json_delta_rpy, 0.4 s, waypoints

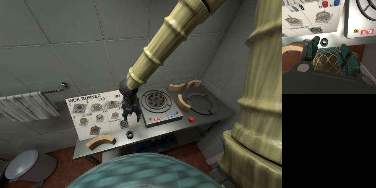R 457 -11 186, 1 0 -100, -29 -96 0, 64. Base. Camera 131 -13 680, 72 -11 -69, -16 -99 0

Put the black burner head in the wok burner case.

{"arm": {"position": {"x": -36.6, "y": 29.5, "z": -124.3}, "rotation": {"roll": 0.4, "pitch": 0.3, "yaw": 0.1}}}
